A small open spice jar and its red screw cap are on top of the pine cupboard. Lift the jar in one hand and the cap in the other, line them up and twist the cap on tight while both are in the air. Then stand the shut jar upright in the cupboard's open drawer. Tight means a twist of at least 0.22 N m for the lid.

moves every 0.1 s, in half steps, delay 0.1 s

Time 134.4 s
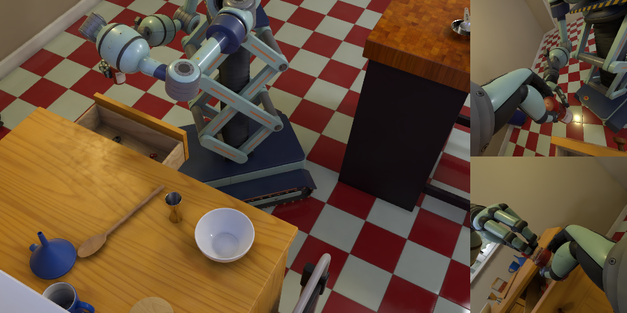C551 R406792585526501403403497474035t515521624i521571625m504571625r487571622e459825703 L407779585501600500501500400031t515480624i524434625m506432625r490457556e473743519

L503506500
Lt500482495i499507498m501508497
Lt501480495i499508498m501509497
hold
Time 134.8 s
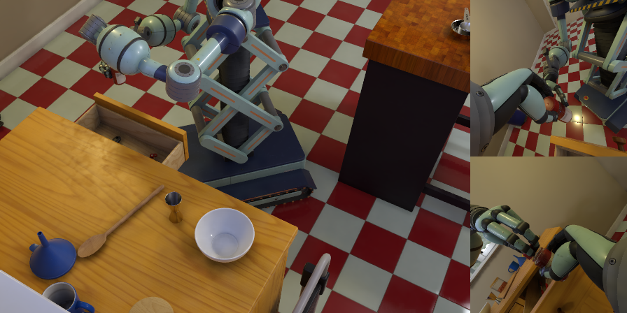C551 R406792585526501403403497474035t515521624i520571625m504571625r487571622e459825703 L407780585501600500501500400031t515480624i524434625m506432625r490457556e473743519

hold
L504500502500524500500t502470491i498513496m499514495r500500501
L504500502500550500500t503461486i497518494m499518492
L503500500500572500500t503461485m499519492
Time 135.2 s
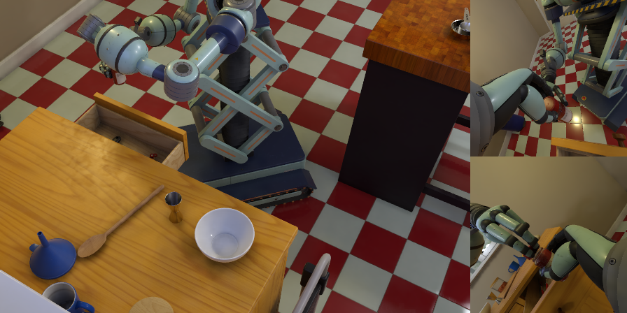C551 R406792585526501403403497474035t515521624i520571625m504571625r487571622e459825703 L408780585501600500488500401031t515479624i524435625m506432625r490457556e472743519

L503500500500590500500t503460485i497519494m499520492
R503496500500498500500 L503500500500600500500r500500499
Re476492500 L501500502500602500500e420478567
R504496499 L502500503500602500500e432444566
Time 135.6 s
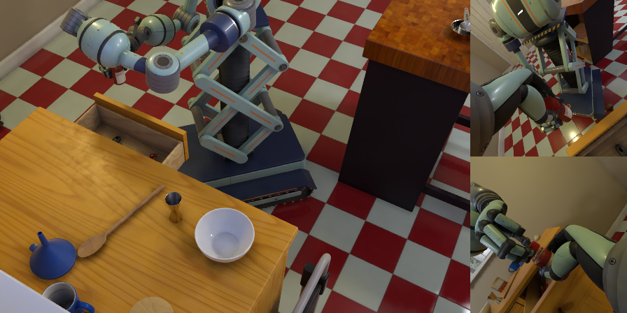C551 R406792585526501403403498474035t515521624i520571625m504571625r487571622e459825703 L407780584501600500429501429030t515478624i524435626m506433625r490457556e458744528

L504500502500602500500e442422566
L504500502500604500500e450420568
L501498502500604500500e460414571
R504498499 L501502502500602500500e470414571
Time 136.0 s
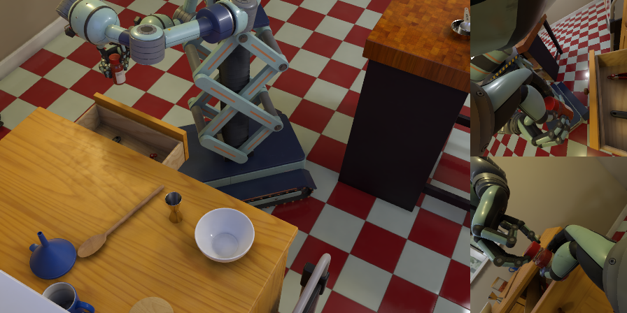C551 R406792586526500403404497474035t514521624i520571625m504571625r487571622e458825703 L407780584501600500400501499030t515478624i524435626m506433625r490457555e448728540

L501502502498602501500e481414570
L502500503498604501500e492420565
L502500503500604500500e501436549
L501500502500604500500e506462523
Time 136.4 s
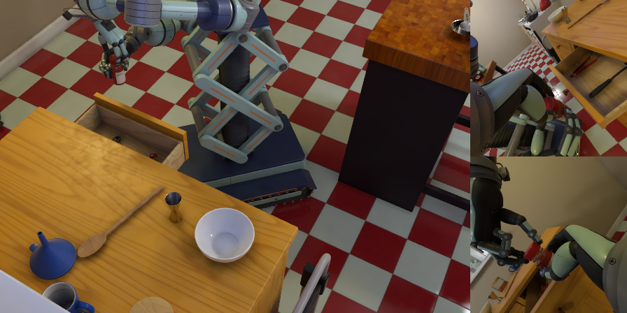C551 R406792586526500403404497474035t513521624i520571625m504571625r487571622e458825703 L407780584500600498427501569029t516478624i524435626m506433625r490457555e447707552

L501500502500604500500
L502502503502602499500
Rt506540484i500481495r501493498 L502502503502602499500e525496470
L503502505502604499500e532508452
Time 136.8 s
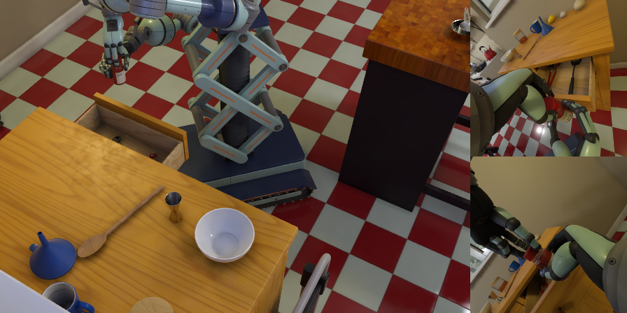C551 R406792585526501404404497474035t513521624i520571625m504571625r487571622e458825703 L406780584500600499496501600029t516478624i524435626m506432625r490457555e452700551

L503500505500604500500
L505502504503604500500
L505502504503602500500
L505502504502598499500
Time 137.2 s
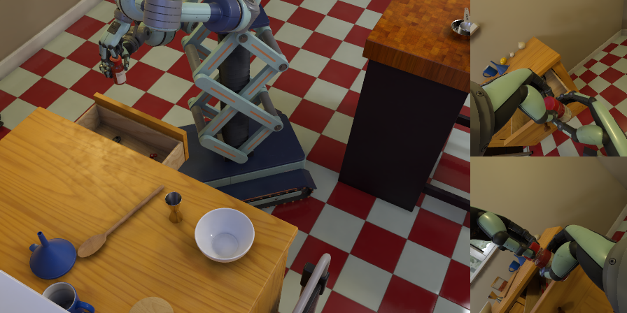C551 R407792585526501404404497474035t515521624i521571625m504571625r487571621e458825703 L406780584500600499567501574029t515478624i524435626m506432625r490457555e462701539

L505502504500594500500e563538437
L505502504501582502500
L505500504503566500500
L504500502502552499500
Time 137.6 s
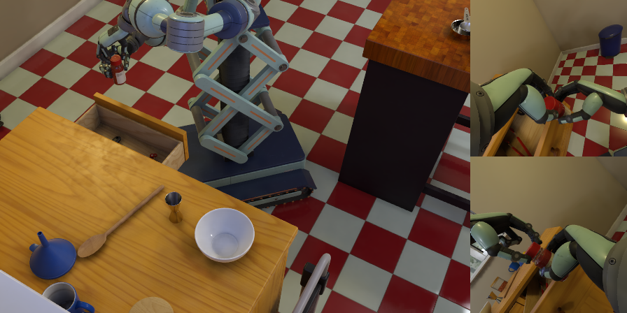C551 R406792585526501403403497474035t515521624i521571625m504571625r487571621e459825703 L406780585499600499598501520029t518478624i524435626m505433625r490457555e477707525

L504502502500542500500t498461484i497520492m500520491
L505502504500532500500
L505502504502524499500e499510496
Lt494461485
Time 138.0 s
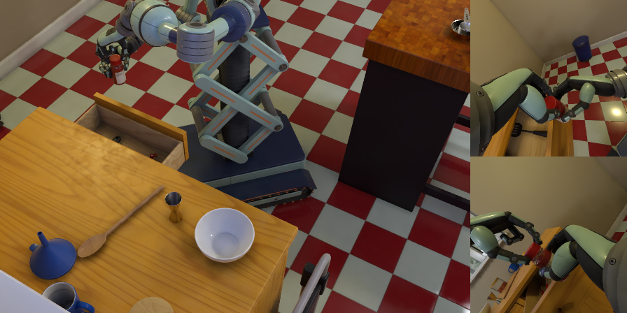C551 R406792585525501403403497475035t515520624i521571625m504570625r487570621e459826703 L406780585500600499600500492029t521478624i524434626m505434625r490457555e484712520

Rm500487496r501495499
hold
Lt493461484i497520493
L504502502500506500500
L506502501500518500500
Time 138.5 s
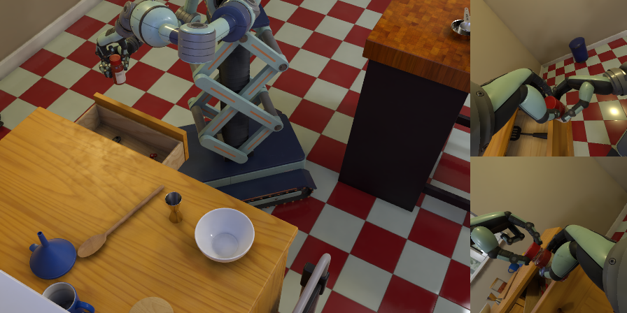C551 R406792586525501403403497475035t515520624i521571625m504570625r488570621e459825702 L406780585500600500599500490029t521478624i524434626m505434625r490457555e485712520

L507502503500526500500t491461484
L505502504502520499500
L504502502
hold
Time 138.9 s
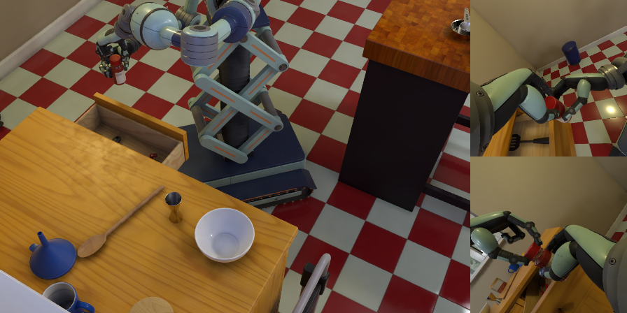C551 R406792585525501403403497475035t515520624i521570625m504570625r488570621e460826702 L407780585500600500598500478029t519478624i524434626m504434625r490457555e486713519

Lt491461484
Rt503532490i500486496m501490497r500496499 Lt491464486i498519494m501518493
Rt501511498i500495499m500497499r500499500 Lt489468488i498517494m502516493
R504496502t500499500i500501500m500501500r500501500 Lt489471490i498515495m502514494
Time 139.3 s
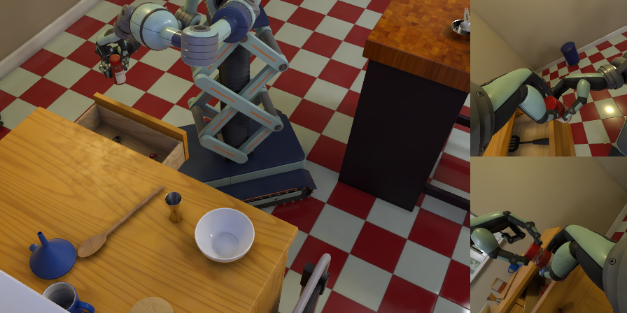C551 R406792585525501403403497475035t515520624i521571625m504570625r488570621e459825702 L406780585500600500597500477030t517478624i524434626m504433625r490457555e486713519

R503496505 Lt489473491i498514496m501513495
R500498507i500501500m500502500r500502500 L504500499t495475492i498511497m500513495
R497500517t500501500i500501500m500502500r500502500 L506492491t505478495i498507498
R497502530t500498499i500502500m500503500r500504500 L509484481t512486499i499502500m499513496
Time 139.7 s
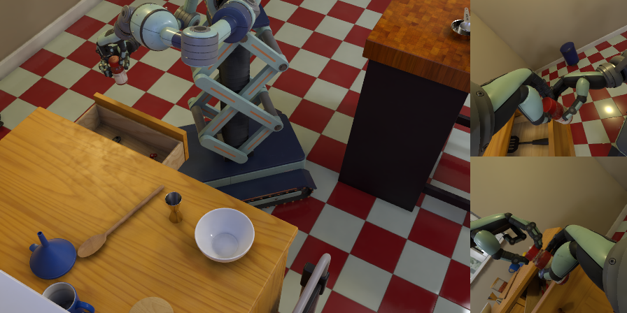C551 R406791586526500403403497474040t515517625i521573625m504571625r488571621e459825703 L407781585500600500597500477028t501477622i524438625m508430626r490457555e487714518

R492500550t500494499i500507500m500506500r500507500 L512480462500498500500t515487499i499501500m498512496e523504491
R487500568t500493499i500510500m500509500r500509500 L517478441500494500500t513486498i499503499e540514484
R486498569t500492500i500512500m500511500r500511500 L522480420500492500500m499510496e553536477
R487498561t500492500i500512500m500512500r500511500 L524488409500492500500t503482496i498507498m500510496e556552475
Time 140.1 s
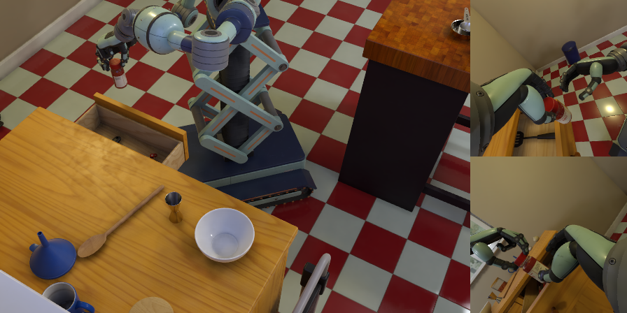C551 R403792596526501403404497474049t515514624i521579625m504577625r488578621e456824714 L409777576500600500598500478031t512480624i524435626m507432626r490457555e495716515

R490498541t500490500i500511500m500512500r500512500 L523492402500492500500t501480496i498509498m500511496e555548480
R496498525t500493500m500508500r500508500 L525496401500490500500t501478495i498510497m500512496
Ri500503500m500503500r500504500 L525498404498490501500
R502498503i500499500 L524504409500492500500t503478495i499509497
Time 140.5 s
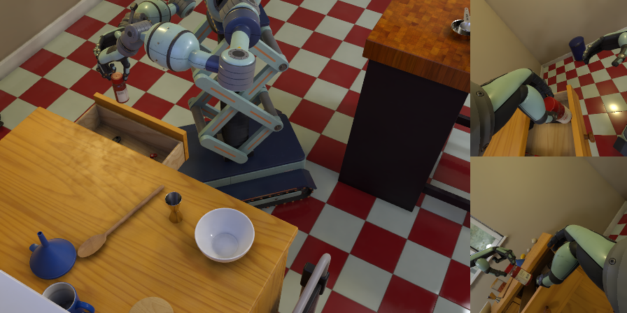C551 R401792606526501403404497474074t515503624i521592625m503591625r488592621e453821725 L413776555500600501599500485031t513480624i524435626m507432625r490457555e512728510

Ri500499500 L519532423499492498500m499512496
L514562443499492498500
L509582471500494500500
L504592492500496500500
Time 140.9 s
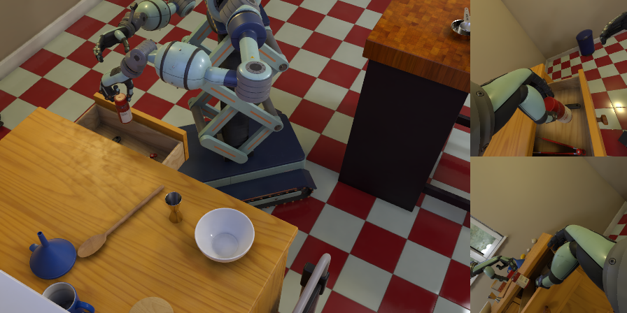C551 R401791607526501403404497474075t515502624i521592625m503592625r488592621e453821726 L417783538500600501600500491031t514479624i524435625m506432625r490457555e522737510

L503594500
L501588502
L502576503
L504558502
